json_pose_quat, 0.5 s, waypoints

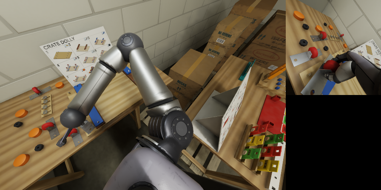R 435 4 113, 0 1 -100, 100 6 0, 23, tips 13 20 105, 20 56 106, 5 56 105, -9 36 47. Base. Head -54 57. Camera 92 -58 594, 31 -44 -84, -81 -58 0
{"arm": {"position": [0.435, 0.004, 0.113], "rotation": [0.002, -0.687, -0.727, -0.004], "gripper": 0.023, "thumb": [0.013, 0.020, 0.105], "index": [0.020, 0.056, 0.106], "middle": [0.005, 0.056, 0.105], "ring": [-0.009, 0.036, 0.047]}, "base": [0.000, 0.000, 0.000], "head": [-0.948, 0.999]}

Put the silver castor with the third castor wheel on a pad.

{"arm": {"position": [0.452, -0.061, 0.102], "rotation": [0.001, -0.793, -0.609, 0.002], "gripper": 0.009, "thumb": [0.014, 0.034, 0.101], "index": [0.019, 0.048, 0.104], "middle": [0.005, 0.050, 0.103], "ring": [-0.009, 0.035, 0.048]}, "head": [-0.946, 0.999]}
